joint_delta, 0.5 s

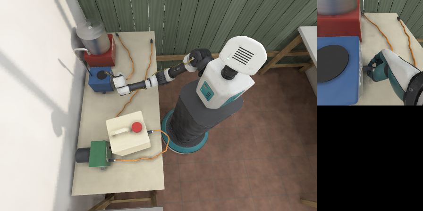R joints 27 20 67 -21 -94 139, 483 -525 879, 44 -27 -86, -73 -66 -17, 3, tips 11 37 123, 15 66 125, 7 45 63, -10 43 56, -22 42 51. Torso joints 396. Base. Camera 490 207 2021, -18 -31 -93, -89 46 2

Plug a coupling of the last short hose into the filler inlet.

R544492436486512526497t508531484i507464483m500500500r500500500l500500500 B500500500
